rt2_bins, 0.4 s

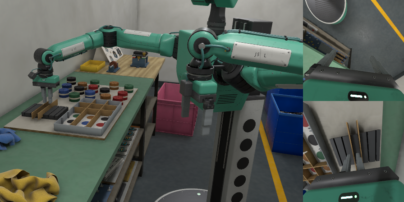R 725 -304 79, -1 -1 -100, 89 -46 -1, 17. L 357 466 268, 0 0 -100, 0 100 0, 110. Base. Camera 726 1153 594, -32 -89 -34, -95 32 5

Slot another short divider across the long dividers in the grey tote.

0 127 129 110 129 126 128 216 128 128 128 128 128 128 0 128 128 128
